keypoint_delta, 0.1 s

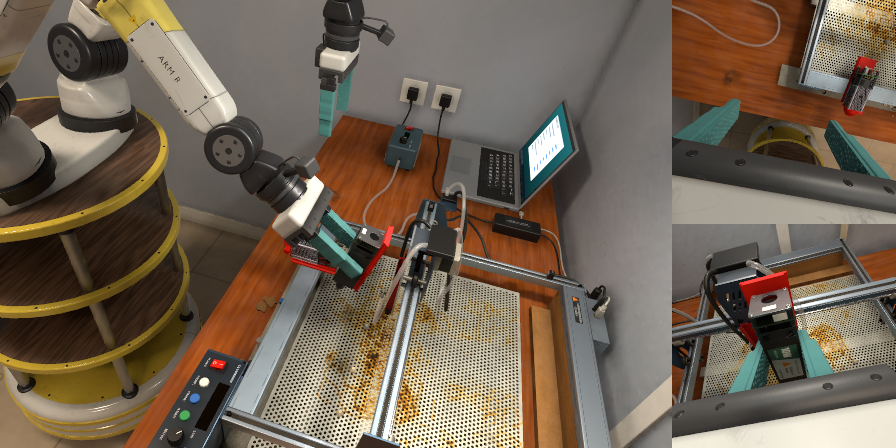R 81 508 509, 75 62 -22, -28 0 -96, 37. L 36 424 834, 0 100 0, -29 0 -96, 110. Camera 1500, 6 65 76, 100 -9 0

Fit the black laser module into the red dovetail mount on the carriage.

R498511501510466456531467527 L500500500500500500500500500
